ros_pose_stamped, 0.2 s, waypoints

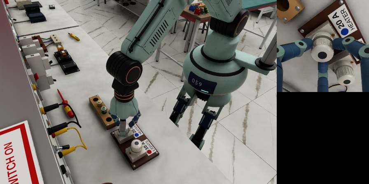R 556 -80 74, 0 -1 -100, -13 99 -1, 36, tips 0 -26 146, 22 13 146, -22 13 146. Base. Camera 856 199 607, -60 -45 -67, -64 77 5
pose: {position: {x: 0.5559, y: -0.0801, z: 0.0740}, orientation: {x: 0.064, y: -0.998, z: 0.003, w: 0.001}}
gripper: {position: 0.0359}
thumb: {thumb_x: 0.0000, thumb_y: -0.0262, thumb_z: 0.1464}
index: {index_x: 0.0223, index_y: 0.0130, index_z: 0.1465}
middle: {middle_x: -0.0224, middle_y: 0.0130, middle_z: 0.1463}
base: {forward: 0.0000, left: 0.0000, turn_left: 0.000}

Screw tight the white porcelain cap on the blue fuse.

pose: {position: {x: 0.5558, y: -0.0798, z: 0.0740}, orientation: {x: 0.137, y: -0.991, z: 0.003, w: 0.001}}
gripper: {position: 0.0284}
thumb: {thumb_x: 0.0000, thumb_y: -0.0222, thumb_z: 0.1464}
index: {index_x: 0.0183, index_y: 0.0110, index_z: 0.1465}
middle: {middle_x: -0.0183, middle_y: 0.0110, middle_z: 0.1463}
